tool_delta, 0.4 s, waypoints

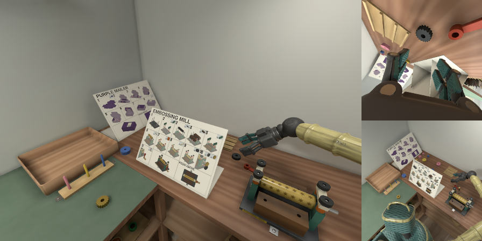R 324 494 646, -71 65 28, -23 16 -96, 68. Base. Camera 600, 0 47 88, 100 0 0

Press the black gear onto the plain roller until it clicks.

R516474540498488521500
